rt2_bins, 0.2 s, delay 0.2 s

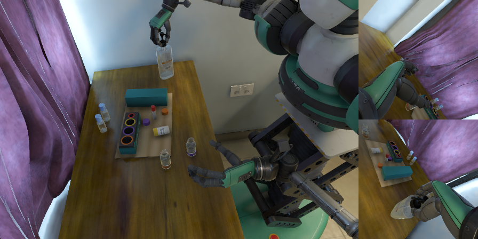R 373 -602 952, -1 1 -100, 94 35 0, 23, tips 15 26 124, 25 64 125, 6 64 125, -10 43 56, -22 42 51. L 407 51 948, 61 -80 2, -80 -61 0, 90, tips 15 6 124, 21 -99 125, 4 -99 125, -12 -100 122, -27 -97 106. Base. Camera 548 428 1508, -15 -68 -72, -96 27 -6

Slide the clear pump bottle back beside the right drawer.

0 128 128 128 128 128 128 234 128 128 128 128 128 128 128 128 128 128 128 128 128 128 128 128 128 128 128 128 128 14 128 128 128 128 128 128 128 128 128 128 128 128 128 128 128 128 128 128
